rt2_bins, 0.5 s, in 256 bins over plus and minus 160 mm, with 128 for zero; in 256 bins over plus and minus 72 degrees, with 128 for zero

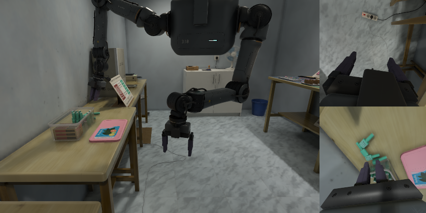R 125 -640 131, 15 -27 -95, 2 96 -27, 19. L 391 -38 14, 0 0 -100, 0 -100 0, 94. Base. Camera 1043 107 408, -91 -30 -29, -31 95 -1

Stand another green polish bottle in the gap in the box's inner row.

0 83 127 103 148 104 45 203 128 128 128 128 128 128 0 128 128 128
